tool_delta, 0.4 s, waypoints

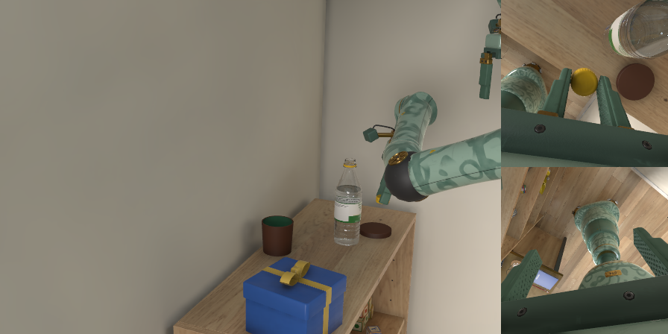R 551 218 1315, 0 100 0, 94 0 34, 110. L 309 469 1356, -28 96 2, 5 0 100, 31. Camera 1663, 0 28 96, 100 0 0

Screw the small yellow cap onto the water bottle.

R499500500 L533533410505500482489
